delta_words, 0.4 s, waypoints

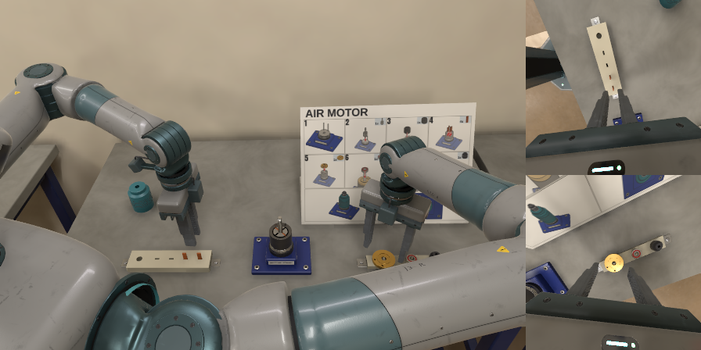R 231 743 598, 0 100 0, 82 0 -57, 70. L -202 703 623, 1 100 1, 15 -1 99, 22. Base. Camera 1654, -4 65 76, 100 6 0

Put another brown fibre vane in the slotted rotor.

R right 1 down 1 L left 23 down 34 ccw 6 tipleft 1 B500500500
